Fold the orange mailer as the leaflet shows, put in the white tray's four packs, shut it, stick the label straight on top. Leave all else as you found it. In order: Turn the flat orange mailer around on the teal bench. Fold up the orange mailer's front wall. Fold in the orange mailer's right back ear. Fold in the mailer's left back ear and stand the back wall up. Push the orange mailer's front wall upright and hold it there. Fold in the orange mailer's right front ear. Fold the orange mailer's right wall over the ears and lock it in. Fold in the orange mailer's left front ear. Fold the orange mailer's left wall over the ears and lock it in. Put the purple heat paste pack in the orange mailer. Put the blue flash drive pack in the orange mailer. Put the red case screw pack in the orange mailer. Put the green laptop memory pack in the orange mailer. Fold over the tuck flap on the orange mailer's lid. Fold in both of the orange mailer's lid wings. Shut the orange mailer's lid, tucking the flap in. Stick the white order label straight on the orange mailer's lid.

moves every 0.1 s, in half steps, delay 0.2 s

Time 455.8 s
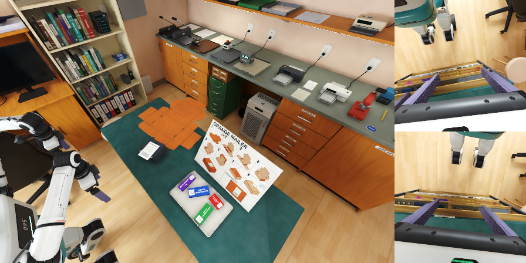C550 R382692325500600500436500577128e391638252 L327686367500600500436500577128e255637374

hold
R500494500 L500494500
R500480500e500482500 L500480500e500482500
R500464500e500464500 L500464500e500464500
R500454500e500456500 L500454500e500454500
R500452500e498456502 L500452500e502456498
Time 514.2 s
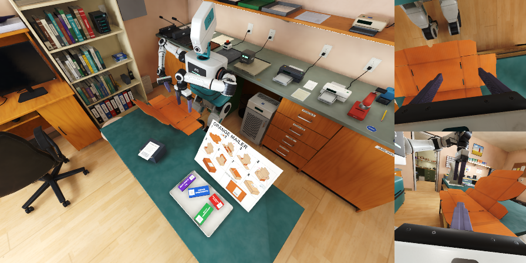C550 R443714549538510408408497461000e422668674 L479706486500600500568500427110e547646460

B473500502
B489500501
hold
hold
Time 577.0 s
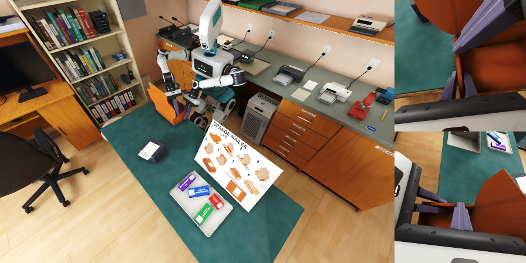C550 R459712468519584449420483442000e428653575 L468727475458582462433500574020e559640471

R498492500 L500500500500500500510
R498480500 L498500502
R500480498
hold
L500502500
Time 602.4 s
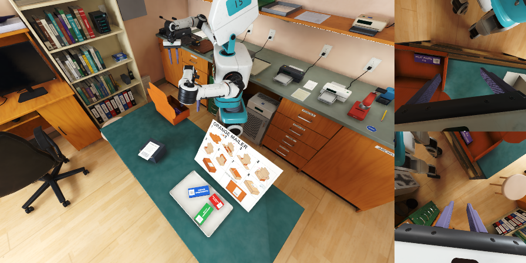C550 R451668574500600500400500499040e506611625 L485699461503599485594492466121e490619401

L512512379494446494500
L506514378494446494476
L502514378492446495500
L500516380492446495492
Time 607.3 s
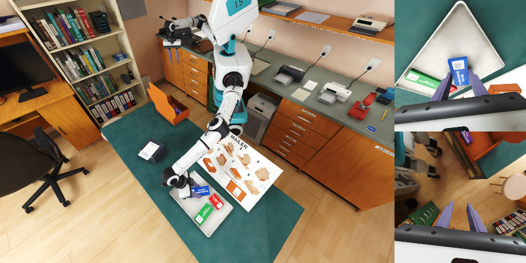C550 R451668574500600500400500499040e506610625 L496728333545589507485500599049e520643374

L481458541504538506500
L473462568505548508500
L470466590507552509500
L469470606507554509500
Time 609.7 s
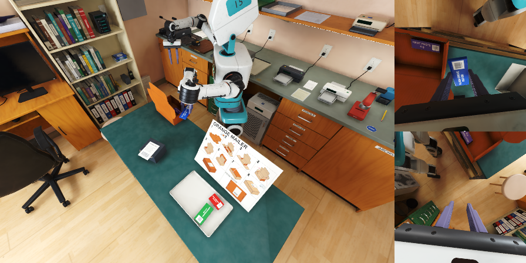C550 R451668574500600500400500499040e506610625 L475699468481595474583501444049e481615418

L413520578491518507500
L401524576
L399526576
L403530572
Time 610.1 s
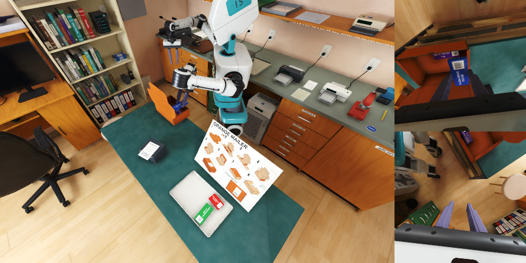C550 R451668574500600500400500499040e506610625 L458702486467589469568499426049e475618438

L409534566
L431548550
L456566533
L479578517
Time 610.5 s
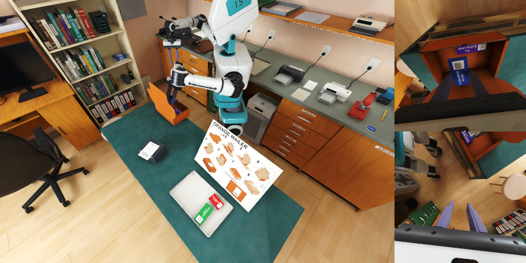C550 R451668574500600500400500499040e506610625 L437710501467589469568499427049e473626452

L493582508
L500566504
L502542502
L502520502
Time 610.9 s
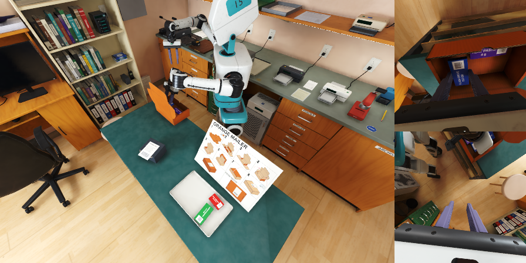C550 R451668574500600500400500499040e506610625 L434724503467589469568500426049e472636457

L502508500500502500500
hold
hold
L500500500500500500512
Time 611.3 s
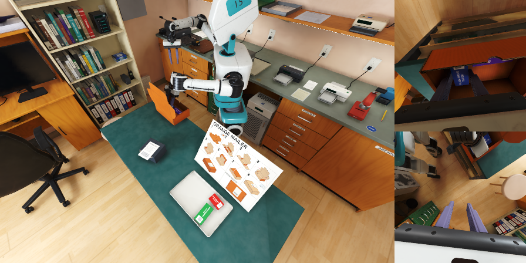C550 R451668574500600500400500499040e506610625 L434728503466589470567500426049e472637457

hold
hold
hold
hold
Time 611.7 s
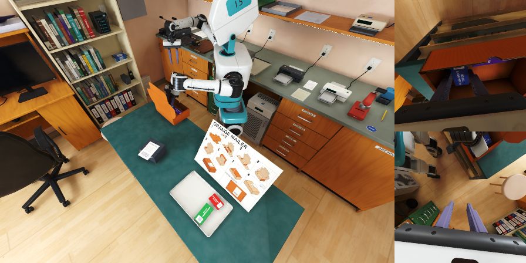C550 R451668574500600500400500499040e506610625 L434728503466589470567500426061e472637457

hold
hold
hold
L500500502
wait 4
Le497522492
Re500500500 Le497544484
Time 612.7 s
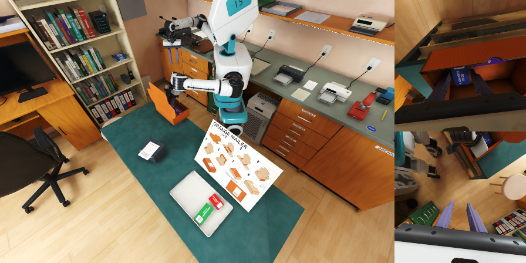C550 R451668574500600500400500499040e506610625 L434728504466589470567500426061e472637457

Le499554482
L500500500e501552486
Le503540490
hold
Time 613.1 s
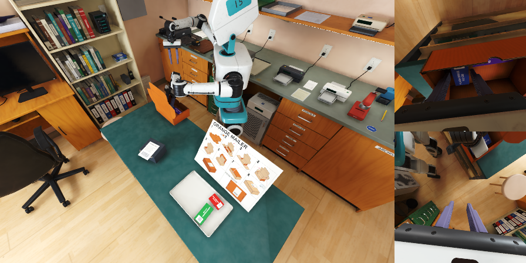C550 R451669574500600500400500499040e506611625 L434728504467589470567500426061e472647453

hold
hold
L500500500
hold
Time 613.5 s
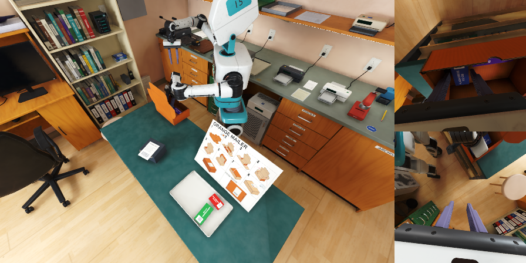C550 R451668574500600500400500499040e506610625 L434728504466589470567500426061e472650453

L500482500
L500456500
L504430498
L511414493
L527420480
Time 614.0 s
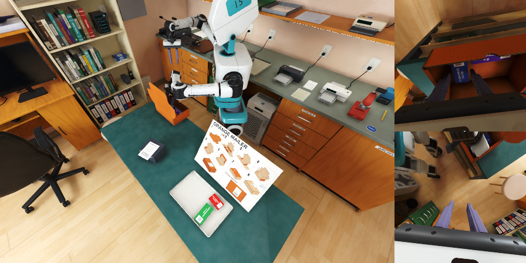C550 R451668574500600500400500499040e506610625 L434719504466589470567500425061e472645452

L551442463e499460456
Re500498500 L574462447e504446446
L593472434e508438438
L603478429e516432445
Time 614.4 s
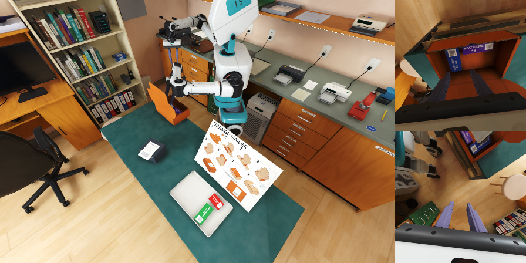C550 R451668574500600500400500499040e506610625 L442706498466589470567501425061e472634442

L603476427e518442443
L593482424505486492500e520468433
L573488425515468487500e524496411
L556496415519452485500e535510390
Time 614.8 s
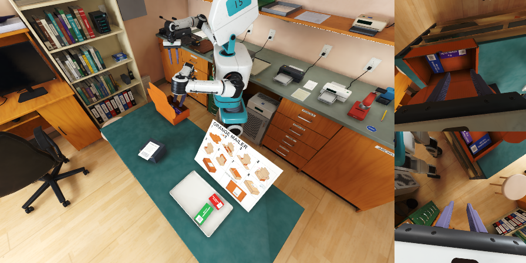C550 R451668574500600500400500499040e506610625 L464700483466589471567501426061e475623428

L545502399521440483500e556514373
L536506386519436485500
L528506378515438487506
L522506375511440489500
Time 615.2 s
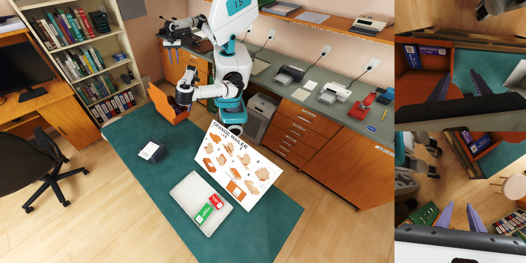C550 R451668574500600500400500499040e506610625 L476700460487596477592503461061e488626401

L516506375507440492511
L512506373504440494500
L510504372504440496516
L510502372502438496500
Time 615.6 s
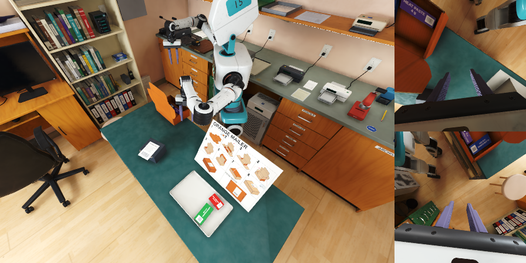C550 R451668574500600500400500499040e506610625 L480701436501598481600499499070e513632378

L510502372500438498505
L512502375502436498500
L516504375502434498506
L520506375500434498500
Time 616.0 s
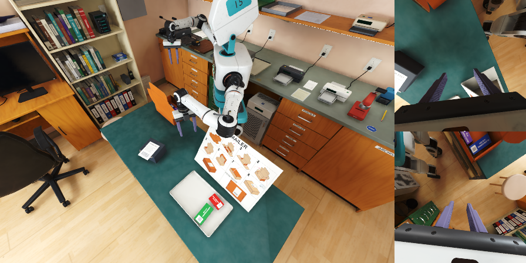C550 R451668574500600500400500499040e506610625 L482701409511599488590496544082e536638370

L526506375498434498505
L532510378498432498500
L538514380498432498500e550514503
L544518383498434496500e540514505
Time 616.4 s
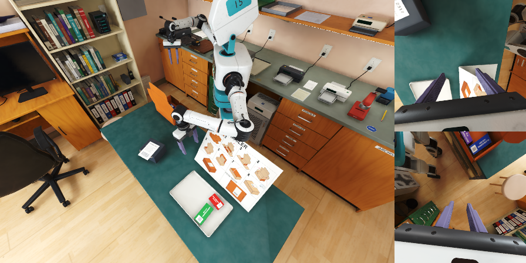C550 R451668574500600500400500499040e506610625 L487702382517599497557493582092e551641369

L548522385498436496500e532512504
L551524387496438496500e526510504
L555528387494440494500
L557528390495440492500
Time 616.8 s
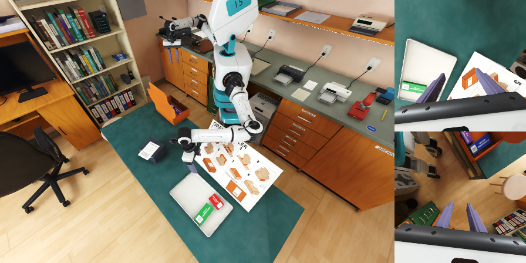C550 R451668574500600500400500499040e506610625 L497706357519598506511491599092e559644369

L559530390492440493500
L555528397492444493500
L548522407492450493500
L537516424492458493500
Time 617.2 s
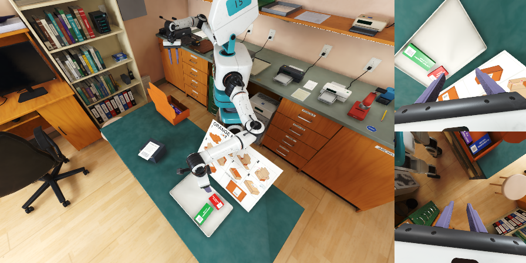C550 R451668574500600500400500499040e506610625 L510713334519597513466494594092e557643369

L528514442494468494500
L517508461494482496500
hold
L498500496496498500500
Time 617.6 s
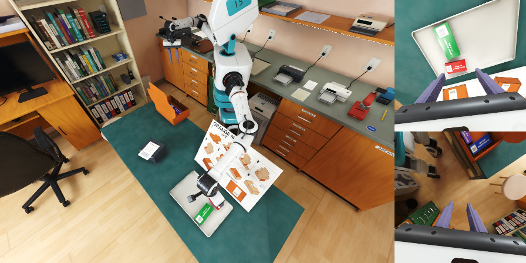C550 R451668574500600500400500499040e506610625 L518716319519597516440499580092e549641369

hold
L498500498500500500500
hold
L500500500
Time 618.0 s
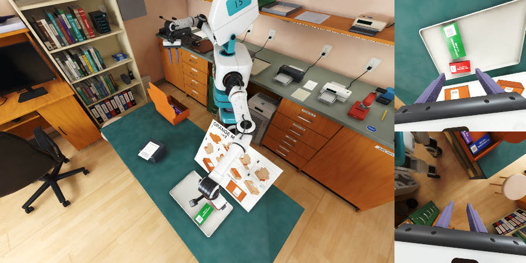C550 R451668574500600500400500499040e506610625 L518716319519597515439500579092e549641369

hold
L502516502
L502538504
L504552506
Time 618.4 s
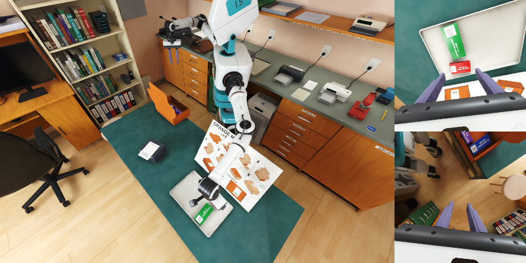C550 R451668574500600500400500499040e506610625 L518716319519597515439500579092e549642369

L504556506
L504542504
L502518500
hold
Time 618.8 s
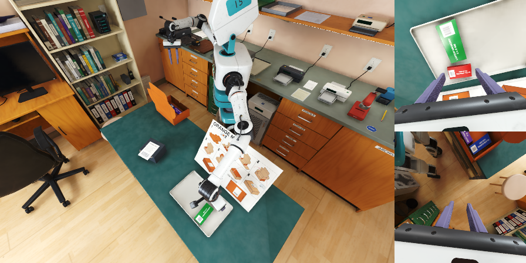C550 R451668574500600500400500499040e506610625 L519727320520597515439500579092e548642369

L500498500500500500477
hold
hold
hold
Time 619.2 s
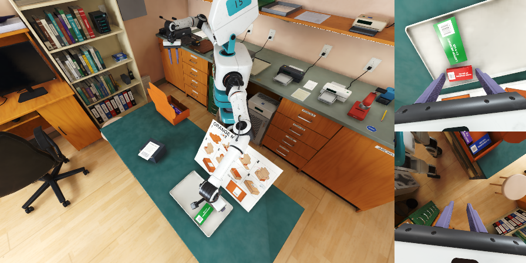C550 R451668574500600500400500499040e506610625 L519728320519597515439500579092e548642369

hold
hold
L500500500500500500495
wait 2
L498482498
L496466500500504500500
L487460515498520504500
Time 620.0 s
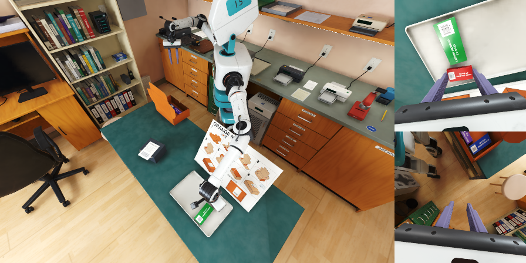C550 R451668574500600500400500499040e506610625 L519728320519597515439500579074e548642369

L478462537498540504500e556508506
L462460564498554506500e558516506
L446462589500560506500
L441464602500558504500
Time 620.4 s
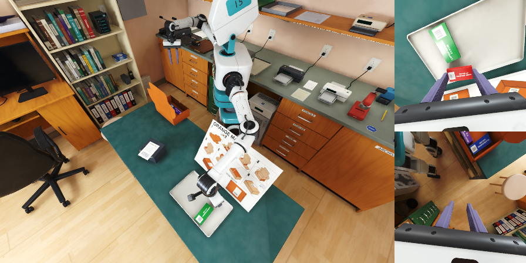C550 R451668574500600500400500499040e506610625 L515719325519598509457500590074e559644369

L441466606502556502500
L441468608504554502500
L441470610506554502500
L445472613506558502500
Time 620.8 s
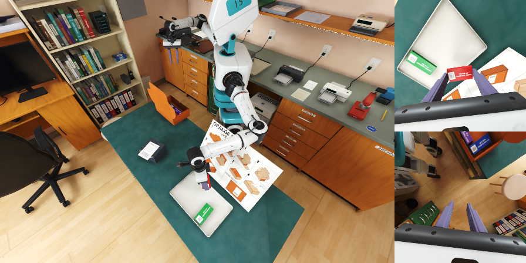C550 R451668574500600500400500499040e506610625 L501710349517598498504501600074e562643370

L446474615504560500500
L452476615504562500500
L456478617504564498500
L464480620504566498500
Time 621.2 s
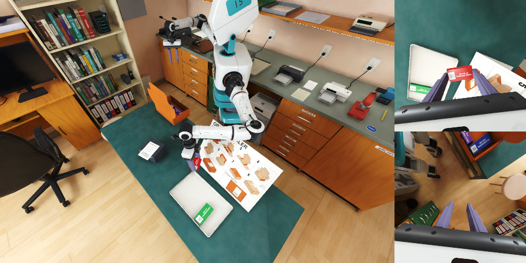C550 R451668574500600500400500499040e506610625 L491705370515599493542501591074e554641369

L472482620502568498500
L480488623504568498500
Re500502500 L486490625504568498500e425480509
L490492628502564498500
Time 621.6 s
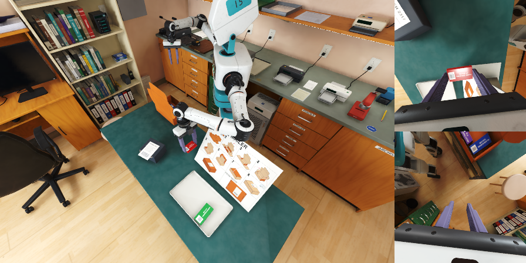C550 R451668574500600500400500499040e506610625 L483700396510599487581500559074e540639369

L492494628502562498500
L494498628502558498500
L492500628502556498500
L490500630502554498500e386472565
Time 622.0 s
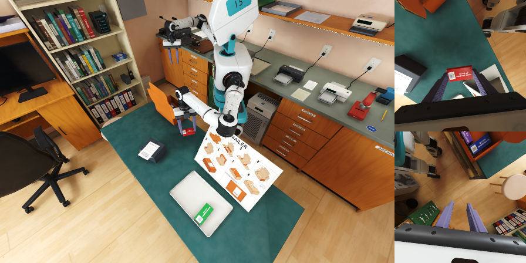C550 R451668574500600500400500499040e506610625 L481699423504599484599499515074e520633375

L488500629502554500500e388472581
L482502629502554502500e396478591
L476504629500554502500
L468506622498556504500
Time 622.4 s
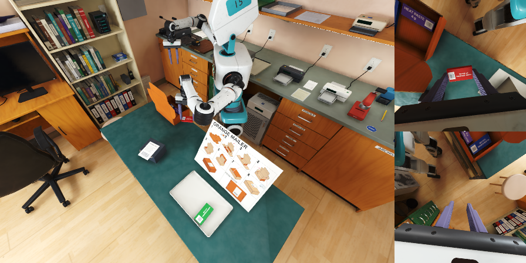C550 R451668574500600500400500499040e506610625 L478698451497598483596499474074e495628392

L461508612498558506500
L452514585496552506500
L442520552496540506500
L420534525498522504500
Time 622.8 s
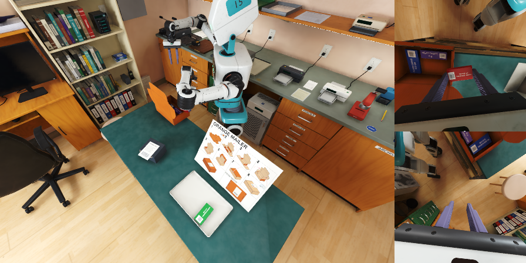C550 R451668574500600500400500499040e506610625 L471700475486598483577500436074e480627414

L405548508e491522511
L420566501502502500500
L448580501
L474584498
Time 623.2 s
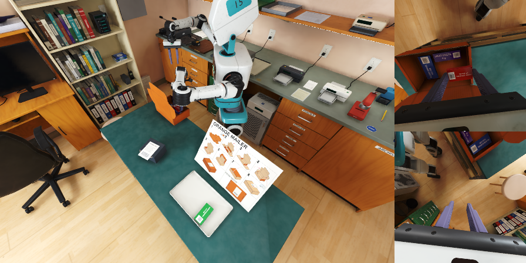C550 R451668574500600500400500499040e506611625 L454708480483597483567499426074e477632418

L492580499
L500560500
L500536500
L500516500
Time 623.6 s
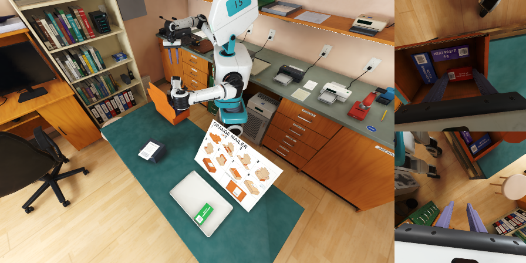C550 R451668574500600500400500499040e506611625 L450725480482597484567500426074e476641420

hold
hold
hold
L500500500500500500512
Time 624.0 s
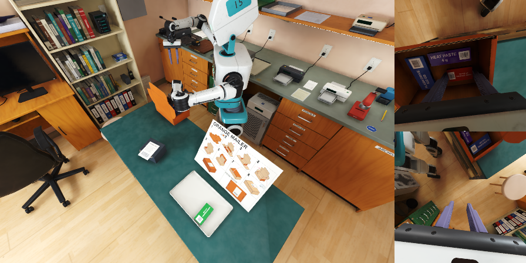C550 R451668574500600500400500499040e506611625 L450728480482597484567500426074e476642420

hold
hold
hold
hold
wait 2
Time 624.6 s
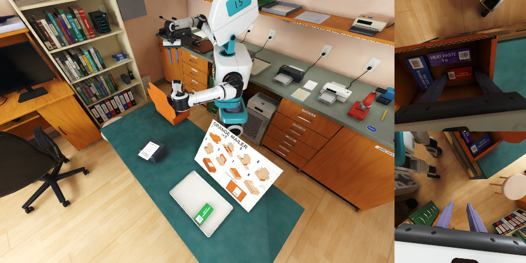C550 R451668574500600500400500499040e506611625 L450728480482597484567500426086e476642420

hold
L500474500
L500444500
L506418498
L520406499
L546416501
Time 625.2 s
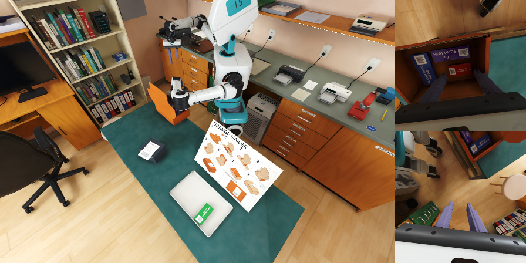C550 R451668574500600500400500499040e506611625 L450718480482597484567500426086e477636419

L572436499500498498500
L585454494502490496500
L583466483504480494500e513476479
L573480459507462490500
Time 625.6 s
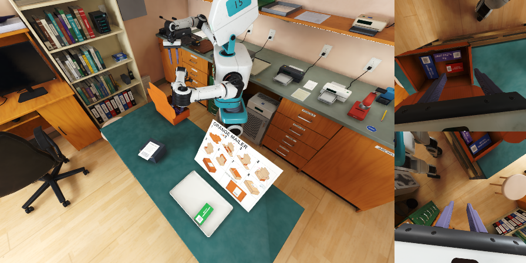C550 R451668574500600500400500499040e506611625 L464702479483597485569501427086e479629415

L558492434511444489500
L546502407511434487500
L539506388507434488497
L534508378503436490500
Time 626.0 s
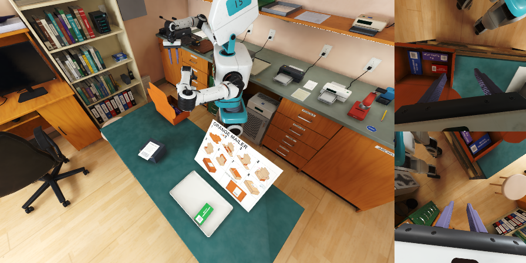C550 R451668574500600500400500499040e506610625 L477700466495599488590500457086e488628400

L528508376500438494495
L520510373498440496500
L514510373498440498495
L512510373498440500500
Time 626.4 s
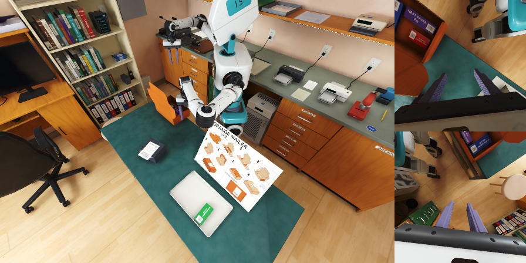C550 R451668574500600500400500499040e506610625 L483701439505599490600496503081e512634378

L508508372496438502497
L504508370496438502500
L504510372498436504496
L504510372498434506500
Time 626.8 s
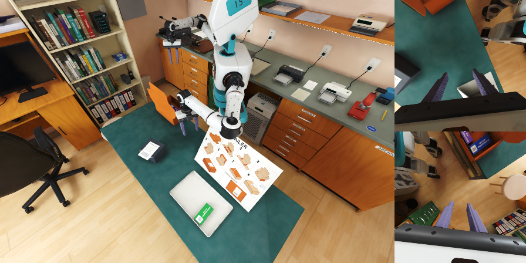C550 R451668574500600500400500499040e506610625 L485703412508599493588496547075e538639370

L506508372496434506497
Re500500500 L506510372498432506500e560516502
L508512372498432506500e552518503
L512514373498434506500e542514505
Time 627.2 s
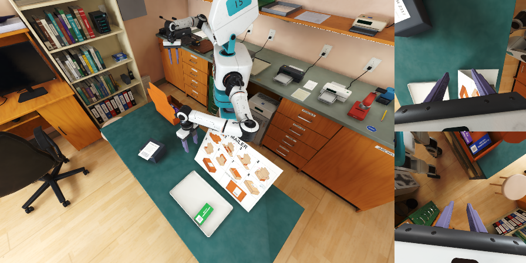C550 R451668574500600500400500499040e506610625 L487705385507600497554499584068e555642369

L518516373498434506500
L520518375498434506500
L522520373498436504497
L526522373498440504500
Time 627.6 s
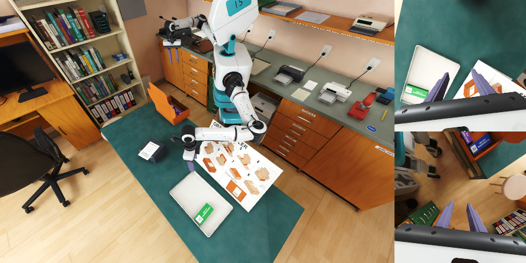C550 R451668574500600500400500499040e506611625 L491708358504600500507500600068e562643370

L528522376496442504500e490502499
L528522376496440502500e474502496
L526520377496442502500
L523518387496446502500
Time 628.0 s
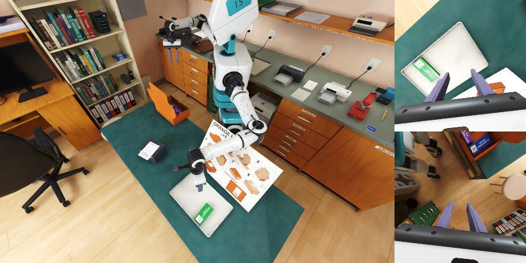C550 R451668574500600500400500499040e506610625 L497713331502600501462499593065e560643369

L518514401496452502500
L513510423496462502500
L508506442496472500500
L502504466496484500500
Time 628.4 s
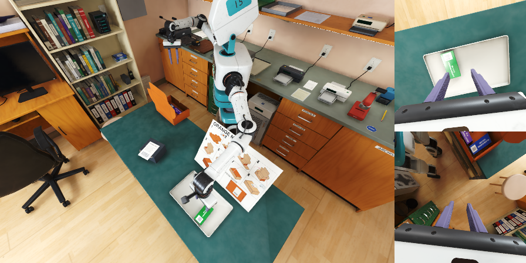C550 R451668574500600500400500499040e506610625 L502716309500600501430499571065e547641369

hold
hold
hold
hold
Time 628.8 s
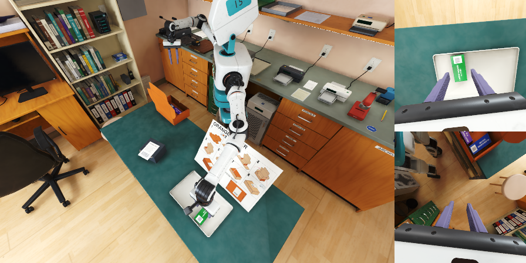C550 R451668574500600500400500499040e506610625 L502717306500600500427500568065e542641369

hold
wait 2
L498522496
L498548494500498500500
L498558494
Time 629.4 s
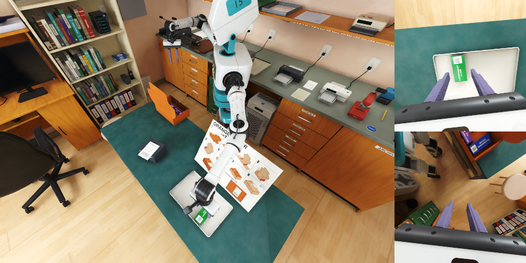C550 R451668574500600500400500499040e506610625 L502718306500600500427500568065e541641369

L500554496
L500532498
L500510500
hold
